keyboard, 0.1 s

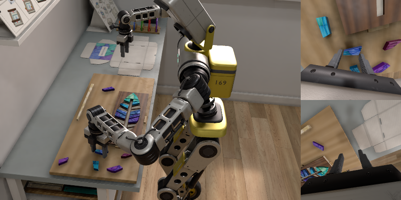R -111 927 1668, 0 100 0, 34 0 94, 45. L -184 1058 1026, 0 100 -1, 83 -1 -56, 52. Base. Camera 1097, 2 60 80, 100 -3 0

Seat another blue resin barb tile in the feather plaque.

L> x9
